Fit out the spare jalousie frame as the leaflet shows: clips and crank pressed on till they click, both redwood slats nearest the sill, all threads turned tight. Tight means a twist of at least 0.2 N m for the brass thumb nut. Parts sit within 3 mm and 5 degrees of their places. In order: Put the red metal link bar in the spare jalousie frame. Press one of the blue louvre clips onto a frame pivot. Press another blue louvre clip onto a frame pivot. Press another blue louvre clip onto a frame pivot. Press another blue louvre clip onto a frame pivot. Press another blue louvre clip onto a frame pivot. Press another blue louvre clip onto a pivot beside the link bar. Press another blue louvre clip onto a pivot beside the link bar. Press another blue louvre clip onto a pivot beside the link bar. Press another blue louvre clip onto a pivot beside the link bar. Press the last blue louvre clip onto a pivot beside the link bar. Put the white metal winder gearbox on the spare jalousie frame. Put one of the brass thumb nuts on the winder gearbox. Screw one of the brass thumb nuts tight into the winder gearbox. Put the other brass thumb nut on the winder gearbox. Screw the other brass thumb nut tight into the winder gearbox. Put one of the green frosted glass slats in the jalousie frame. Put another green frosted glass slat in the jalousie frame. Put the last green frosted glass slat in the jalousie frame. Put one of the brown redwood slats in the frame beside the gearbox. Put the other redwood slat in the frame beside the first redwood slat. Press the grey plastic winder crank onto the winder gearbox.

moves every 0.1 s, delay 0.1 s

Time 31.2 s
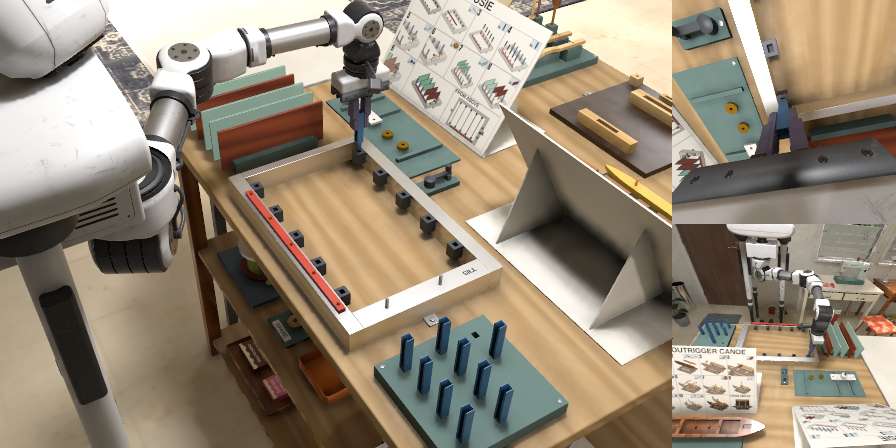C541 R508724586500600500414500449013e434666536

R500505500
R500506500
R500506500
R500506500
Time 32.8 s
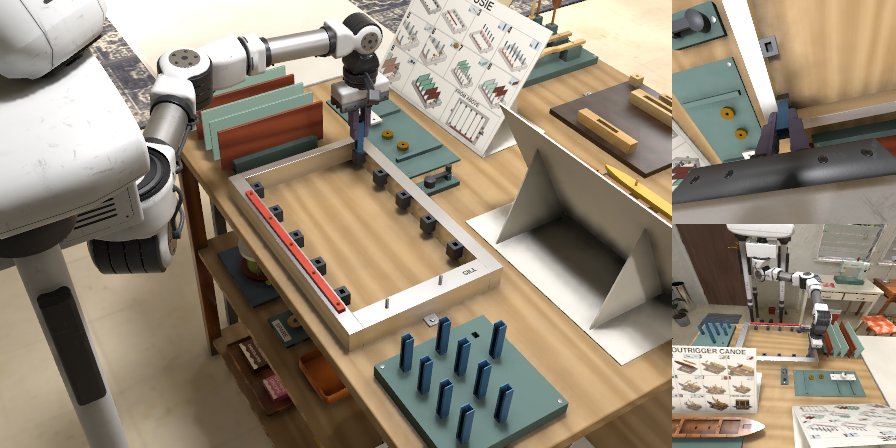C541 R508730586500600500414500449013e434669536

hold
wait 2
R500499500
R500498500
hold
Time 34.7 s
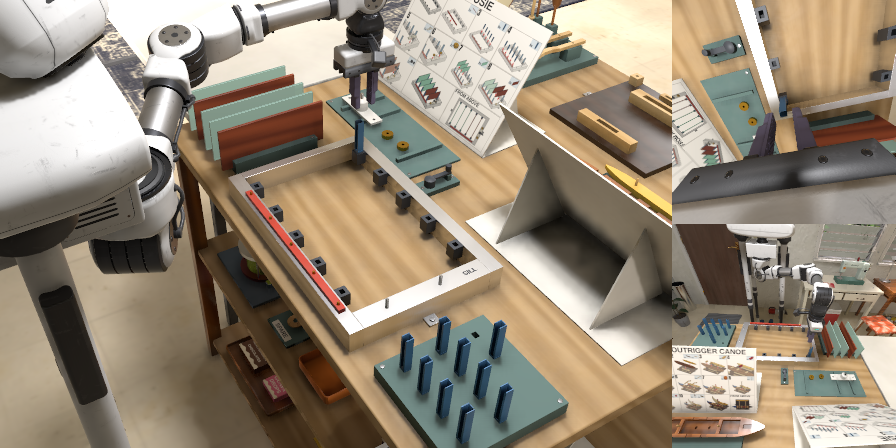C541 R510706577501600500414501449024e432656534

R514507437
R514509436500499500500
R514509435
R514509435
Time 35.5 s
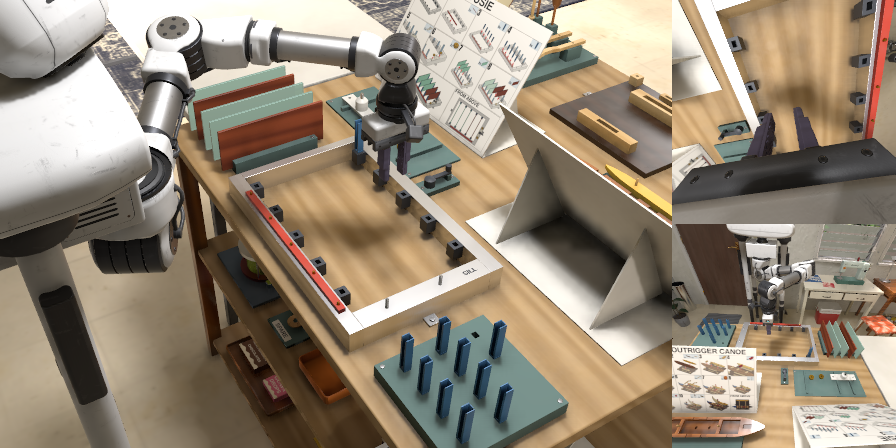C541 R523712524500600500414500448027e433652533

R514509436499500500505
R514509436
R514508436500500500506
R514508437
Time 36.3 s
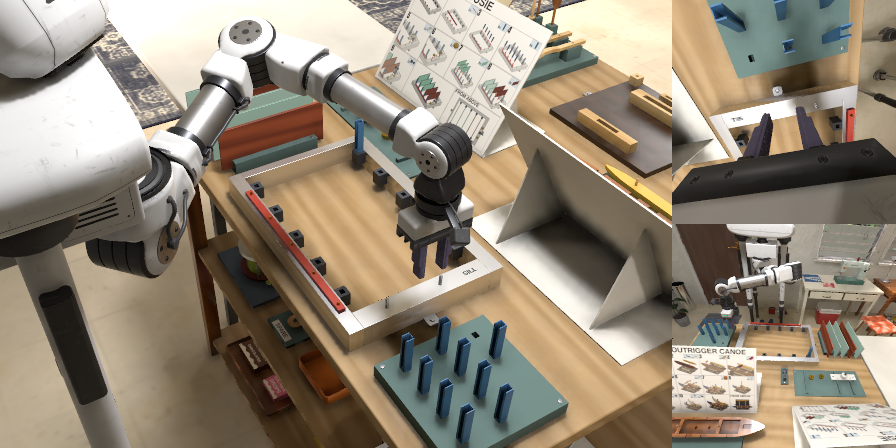C541 R537719470500600500414500448033e464650525

R511514451499500500503
R506525472
R502530490
R500528498
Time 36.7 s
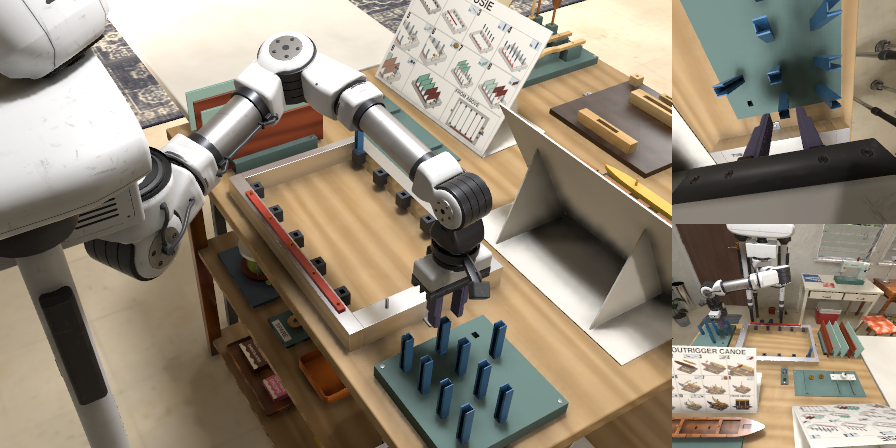C541 R541727453499600500415500448036e479652517

R500521500
R500512500
R500505501
hold
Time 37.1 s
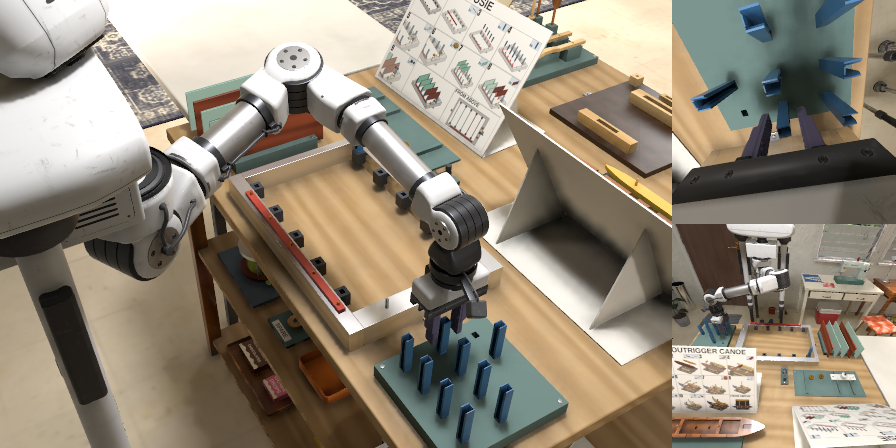C541 R541735453500600500414500448036e481657517

R500500500
hold
R500500500
hold
hold
R500501500
R500502500500501500464
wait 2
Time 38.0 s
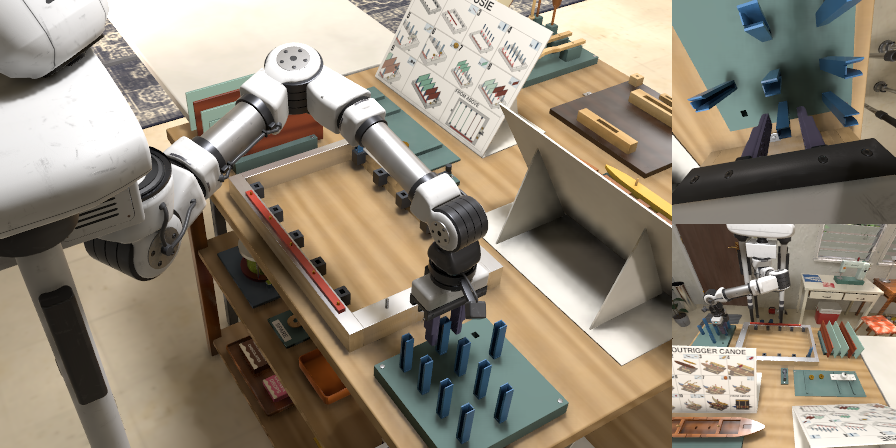C541 R541735453500600500414500449036e481657517

hold
hold
hold
R500498500
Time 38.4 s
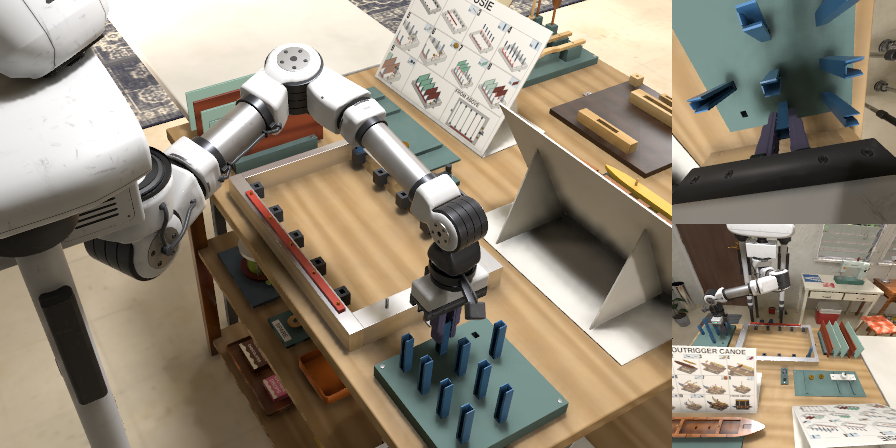C541 R541735453500600500414500449013e481657517

R500487500
R500474501
R499462509
R497458520
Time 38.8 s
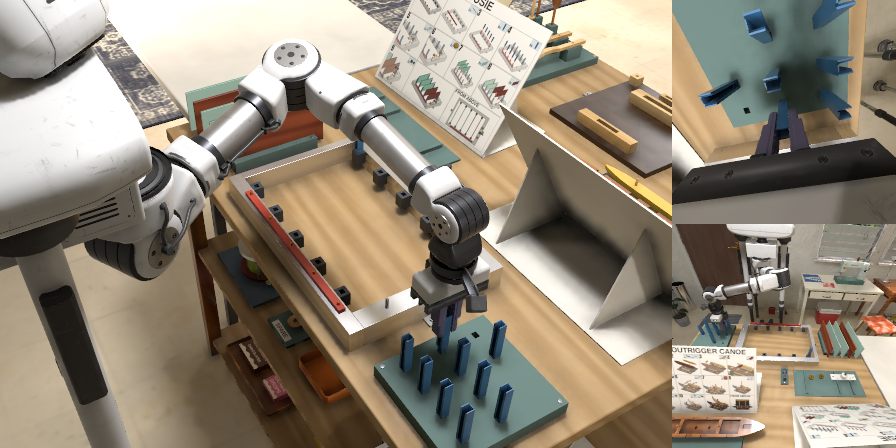C541 R541730453500600500414500449013e480655517

R493470539
R491486556
R490497565
R489501566
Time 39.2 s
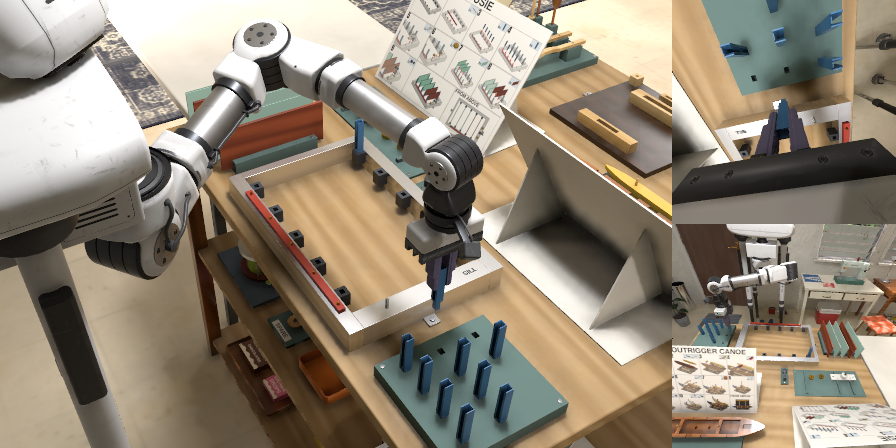C541 R538717468500600499414500449013e468649523

R488502566
R489501566
R490501566
R489501565
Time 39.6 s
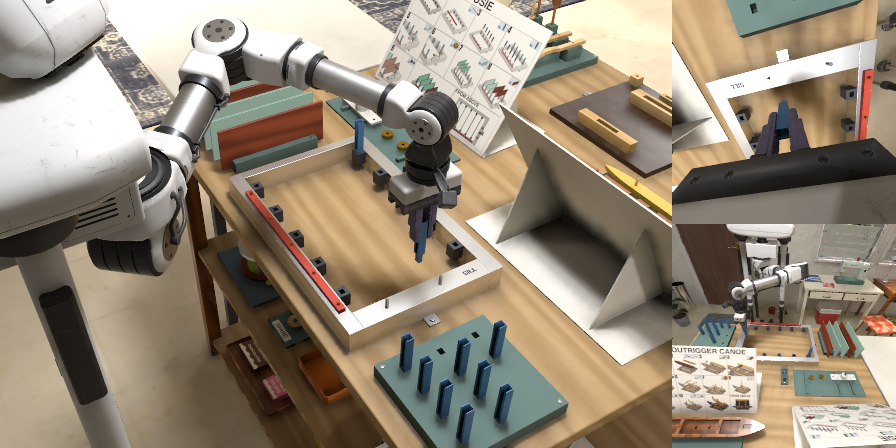C541 R533718496500600499414500449013e450652531

R489502565
R489501565
R490501566
R489501566
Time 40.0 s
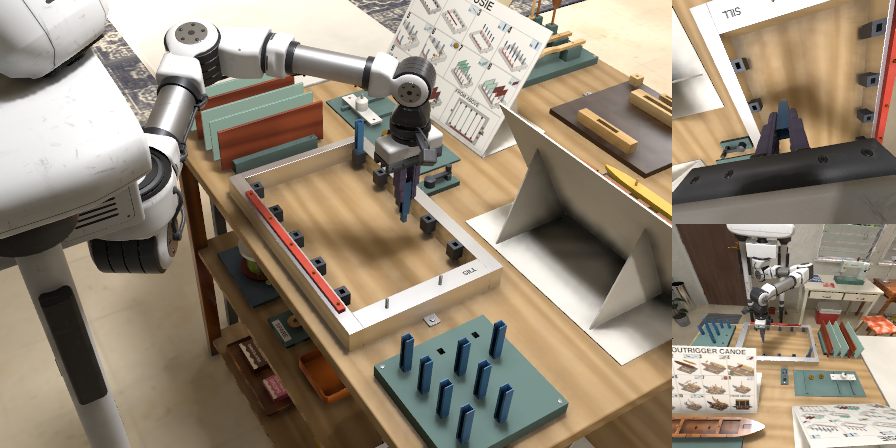C541 R527718523500600499414499449013e439655534

R489502566
R489501564
R490501560
R492502553
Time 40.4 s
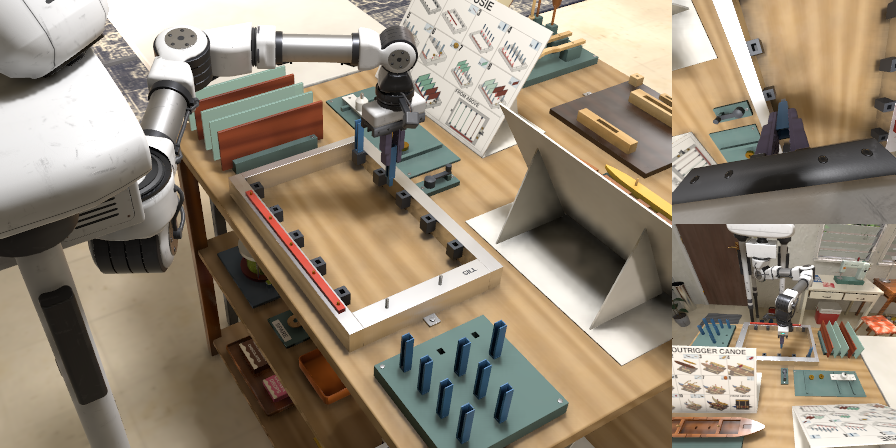C541 R522719551500600499414500449013e434658535

R495508536
R498513519
R500512507
R500507502
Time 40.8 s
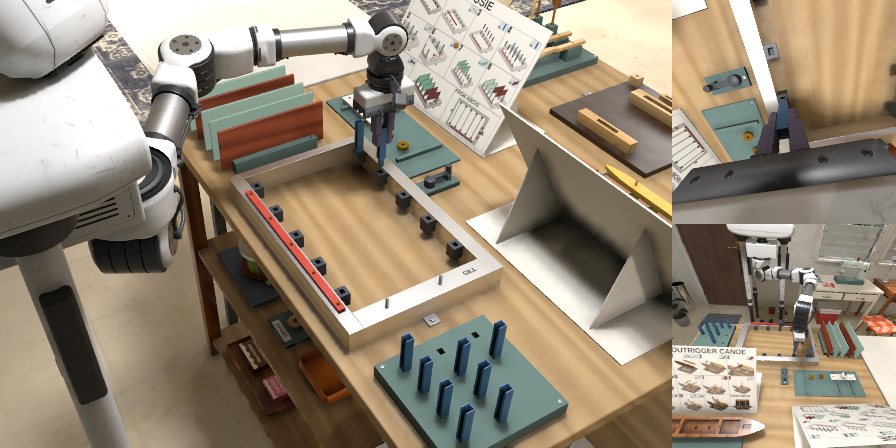C541 R519722567500600499414500449013e435662535

R500503500
hold
hold
hold
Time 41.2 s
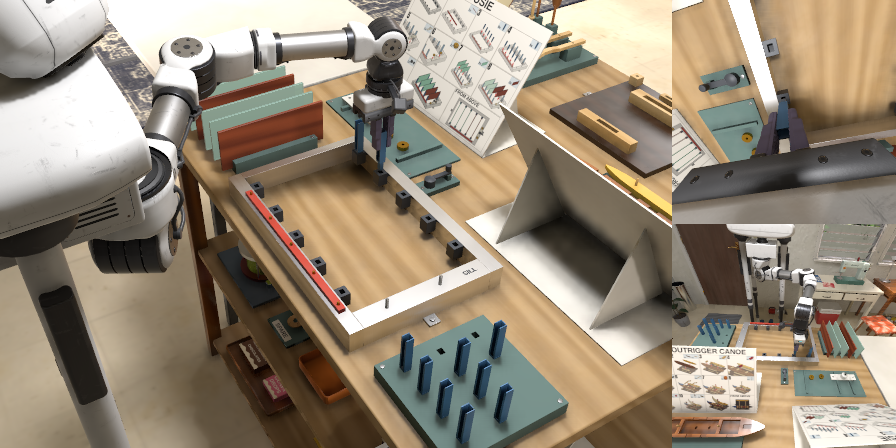C541 R519724568500600500414500449013e435663535

hold
R500501500
R500503500
R500505500500500499500
R500505500
R500505500
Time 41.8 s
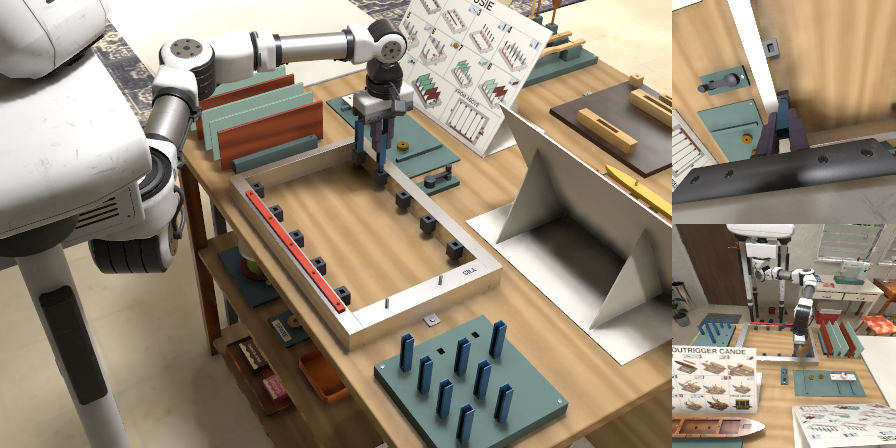C541 R519725568501600500414501449013e435663536

R500506500
R500506500
R500506500
R500506500
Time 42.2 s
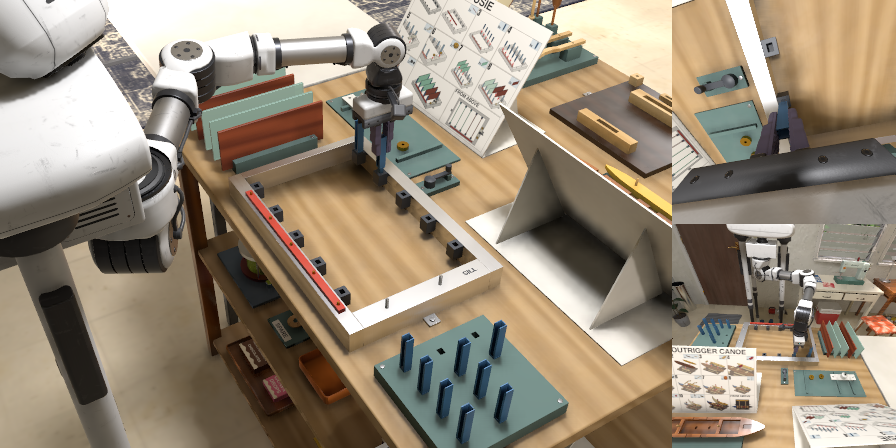C541 R519727568501600500414501449013e435665536

R500506500
R500505500
R500505500
R500505500
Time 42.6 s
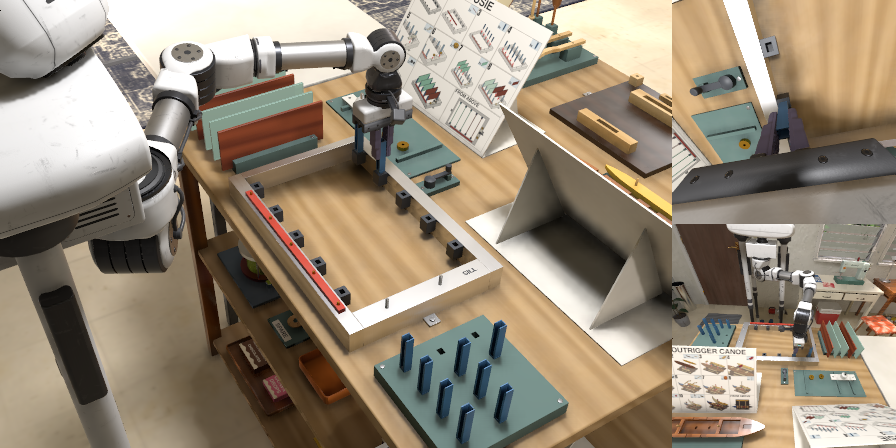C541 R519730568501600500414501449013e435666536

R500506500
R500508500
R500510500
R500513500
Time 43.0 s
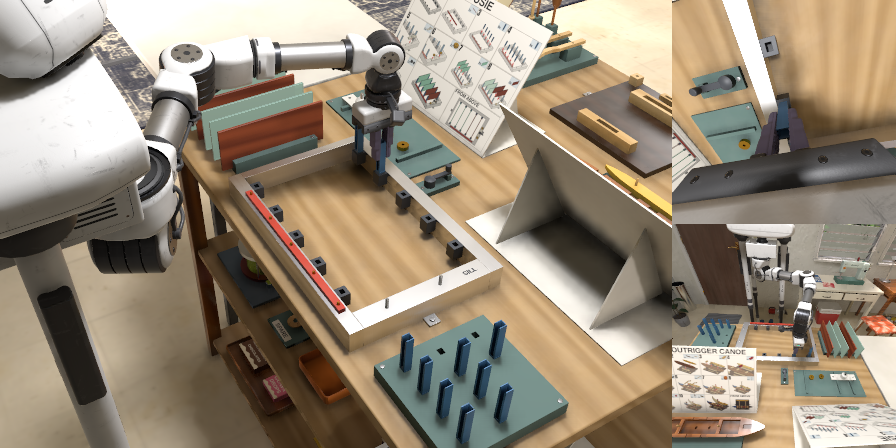C541 R519730568501600500414501449013e435666536

R501501501
R500501500
hold
hold
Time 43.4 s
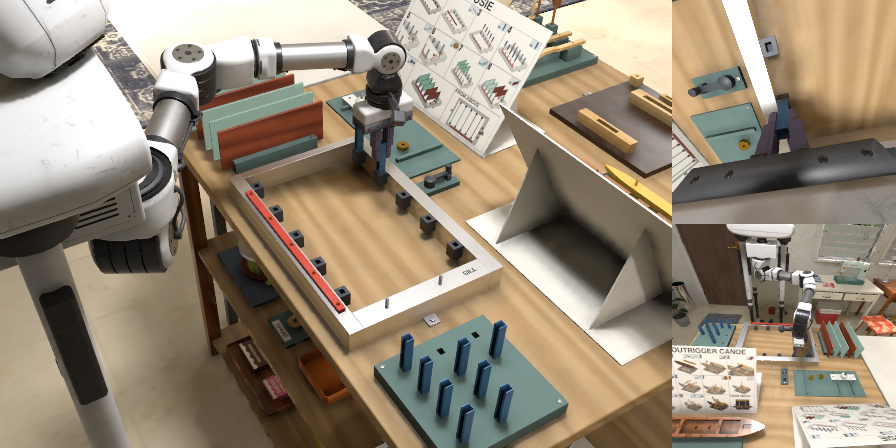C541 R519730568501600500414501449013e435666536

hold
hold
R500499500
R500498500
R500497500
hold
hold
R500500500
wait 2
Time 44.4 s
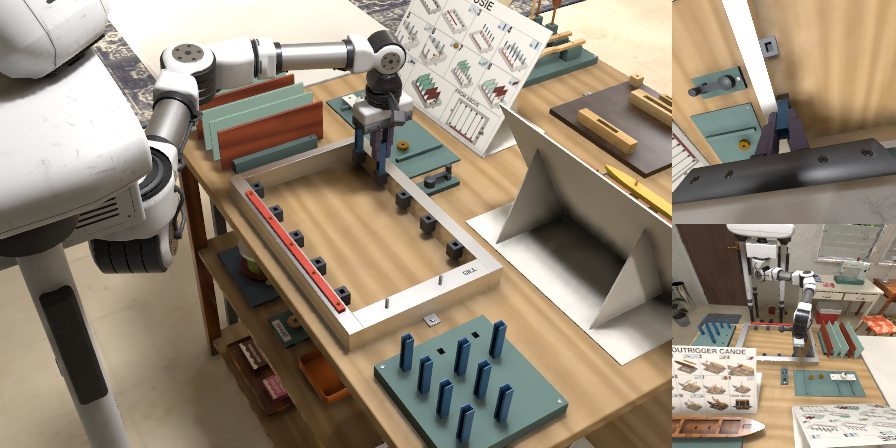C541 R519730568501600500414501449013e435666536

hold
R500500500500500500511
hold
hold
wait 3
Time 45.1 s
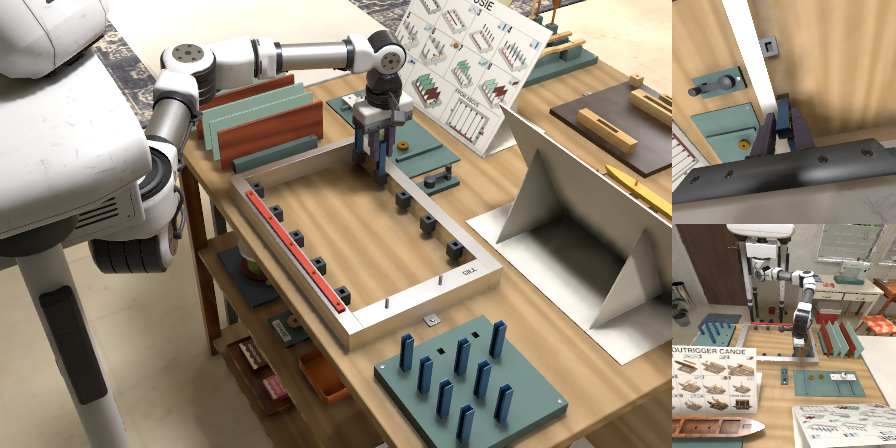C541 R519730568501600500414500449024e435666536

R500494500
R500478500
R499461500
R499449499
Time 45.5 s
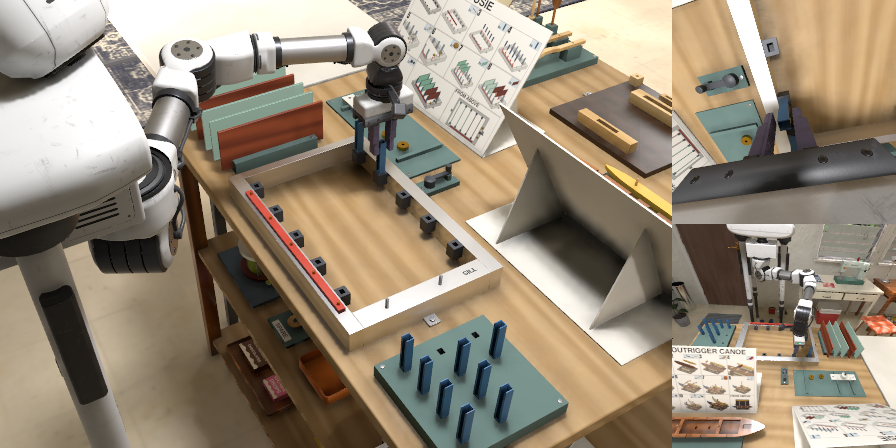C541 R519724568501600500414501449024e435664536

R500449490
R502463469
R502481449500499500503
R502497439
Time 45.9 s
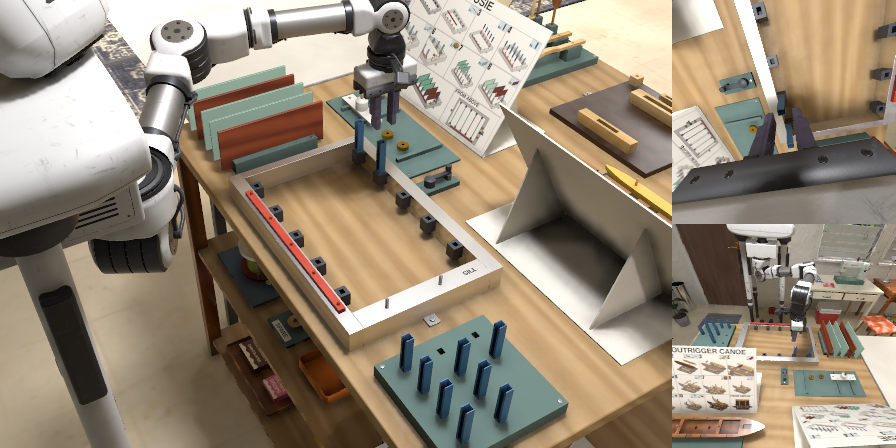C541 R519706559501600500414501449024e434654534

R502506435
R502511434
R502511433499500500505
R502510433
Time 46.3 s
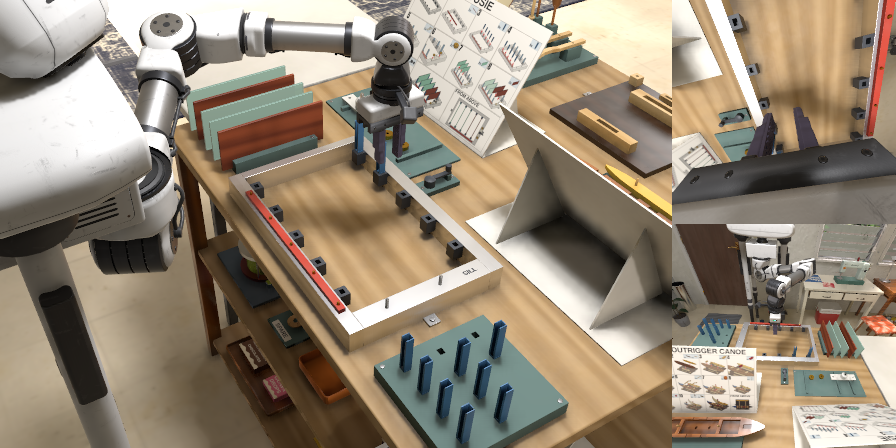C541 R521709532501600501414501448029e431651533

R503510433
R503510434
R502510434
R502510434
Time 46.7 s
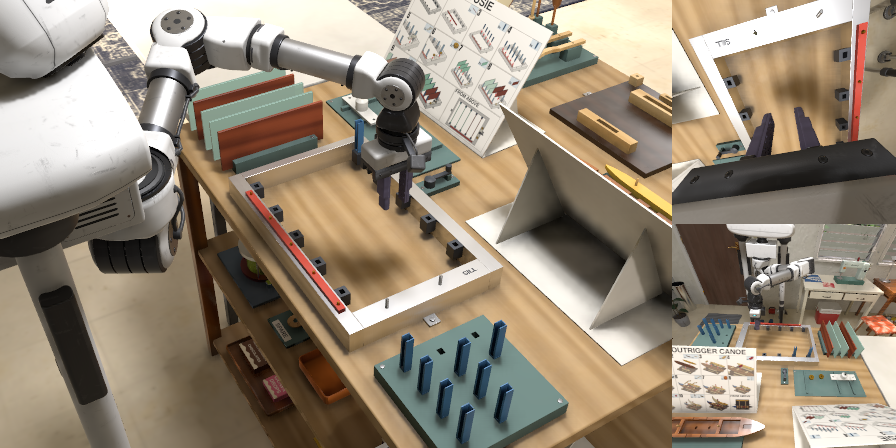C541 R522713505501600500414501448029e436649532

R502510434499501501504e534503495
R502510434e540512495
R503510434500500500505e544510491
R503510434
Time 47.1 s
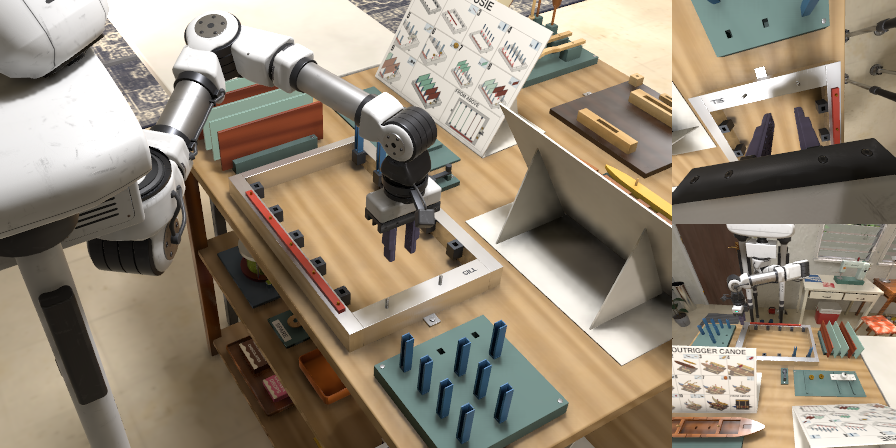C541 R524717477500600500414500449029e450650530

R502510435500500500506
R501509437499500500500
R501513446
R501523467
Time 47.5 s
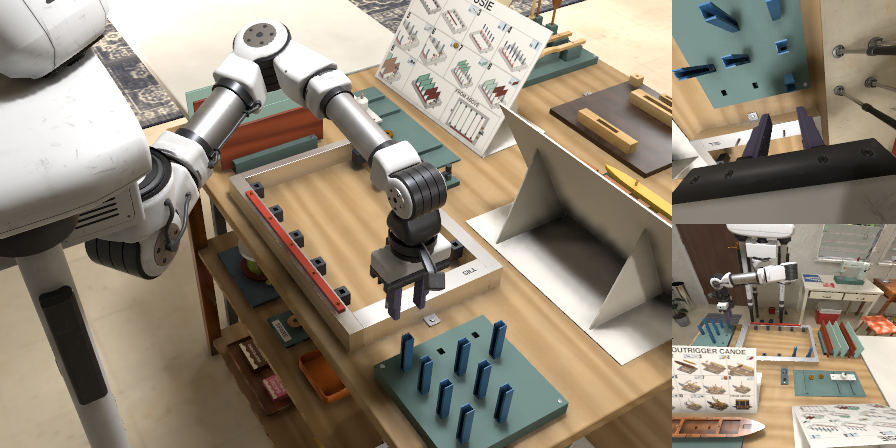C541 R525721450500600500414500448035e470650522

R501530487
R500530497
R500523499
R500514500
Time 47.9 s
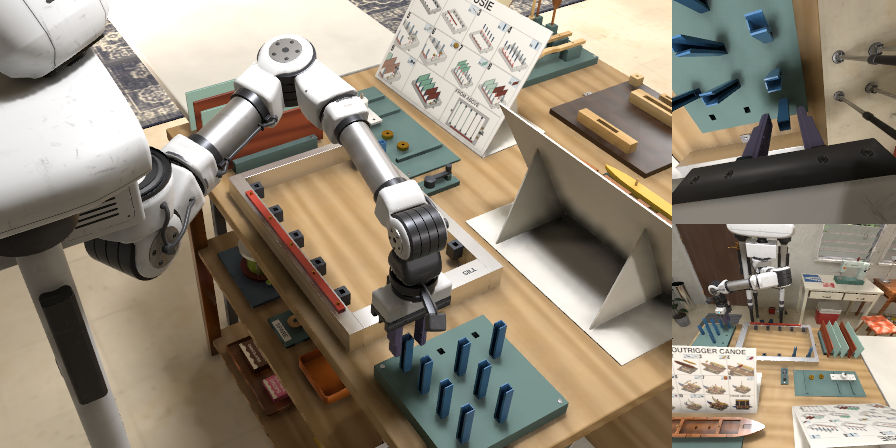C541 R526733444500600500414500448035e479654518

R500506501
hold
R500500500
hold
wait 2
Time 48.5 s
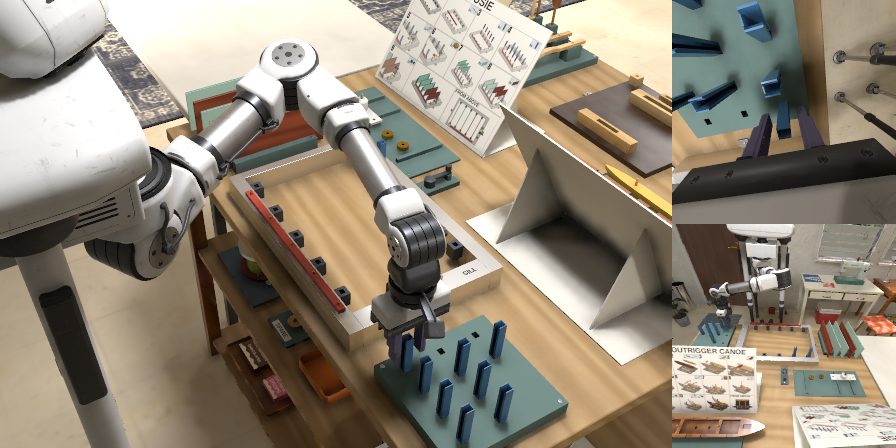C541 R526735444500600500414500448035e480656518

R500500500500500500465
hold
hold
hold
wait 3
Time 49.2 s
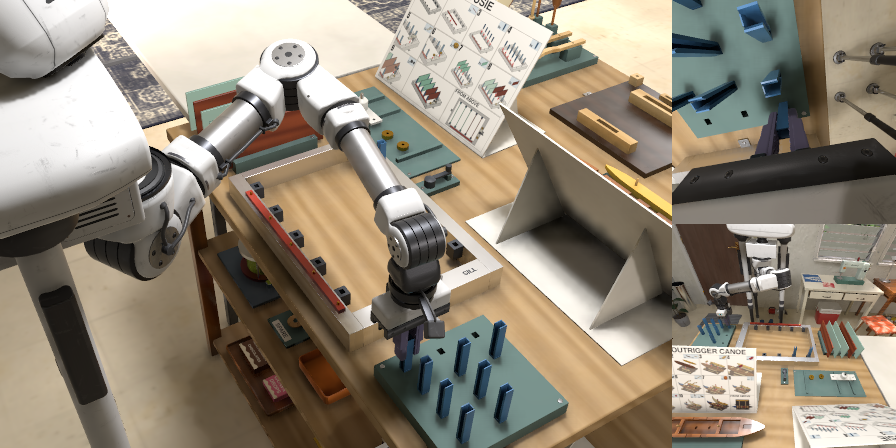C541 R526735444500600500414500448013e480656518

hold
R500495500
R500483500
R500470504
R501459514
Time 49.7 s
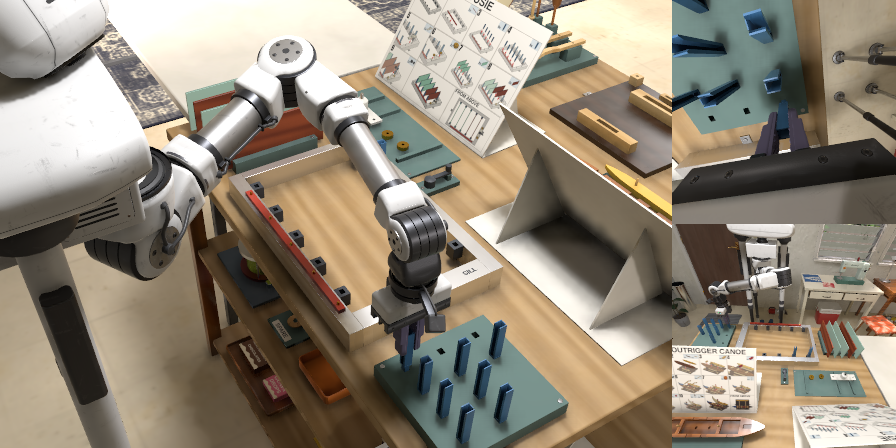C541 R526731444500600500414500449013e479654518

R502460528
R503475547
R504492561
R505500568
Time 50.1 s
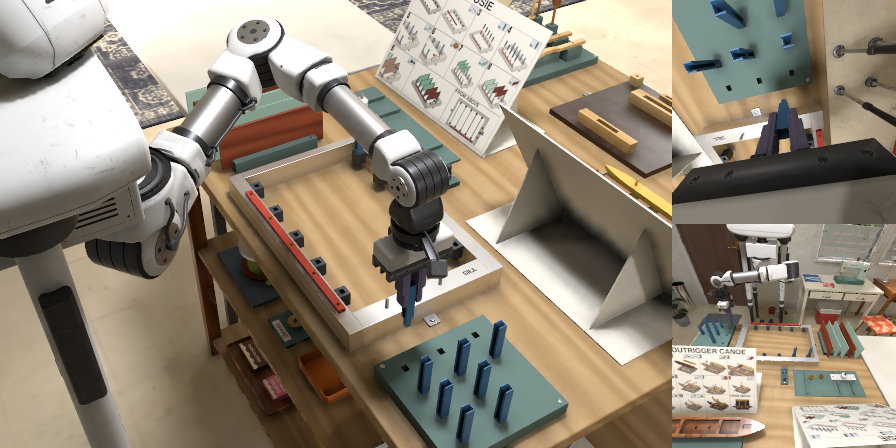C541 R526717459500600500414500449013e468649523

R505501568
R504501568
R504502568
R504502568
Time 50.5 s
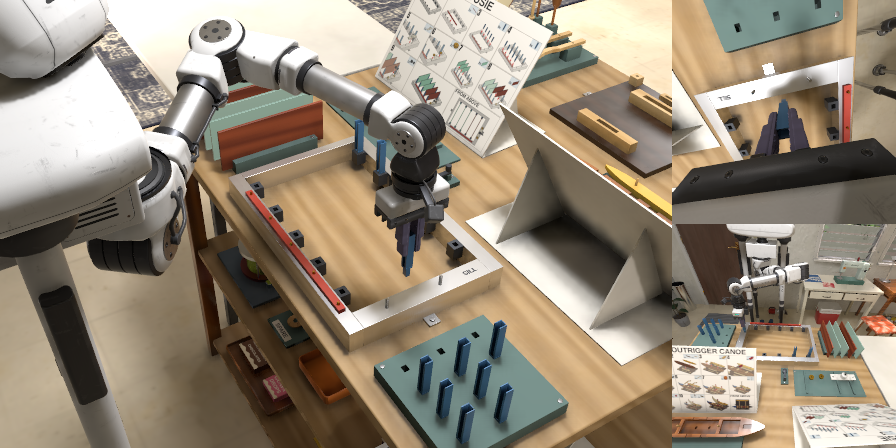C541 R528718487500600499414500449013e451652530

R504502568
R504501567
R505501567
R505501567
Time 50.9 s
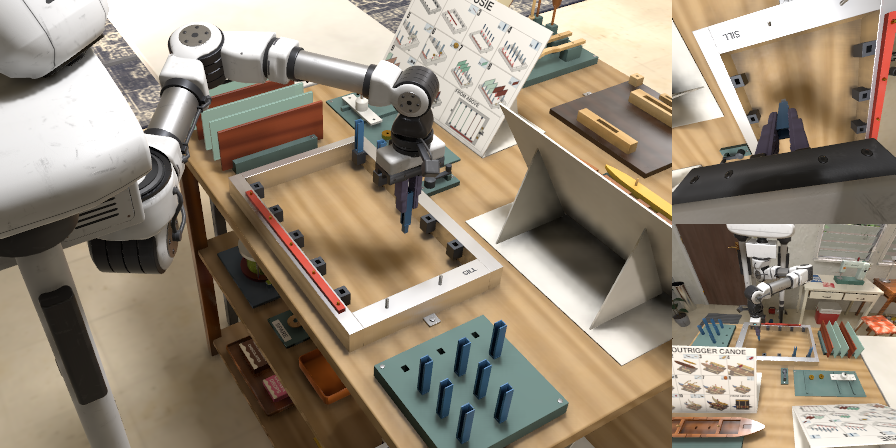C541 R529718516500600499414500449013e441656533

R504502566
R504502561501499499500
R504504551
R503510533
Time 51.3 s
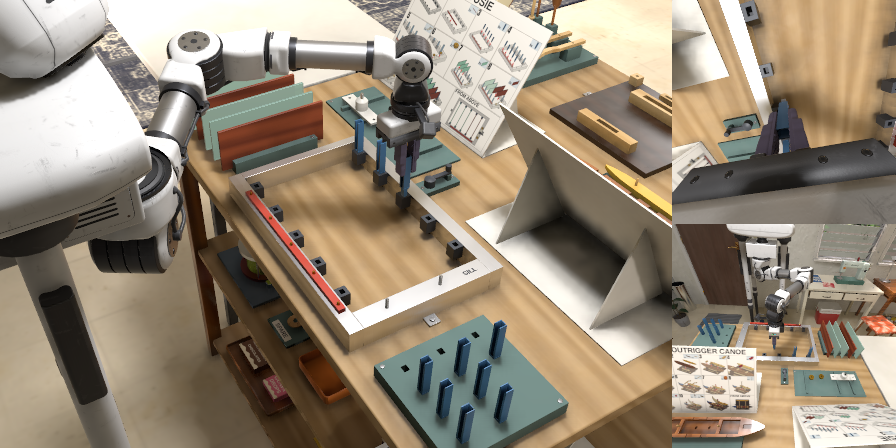C541 R530719543501600499415500448013e440660534

R502514516
R501511505
R501505500
hold
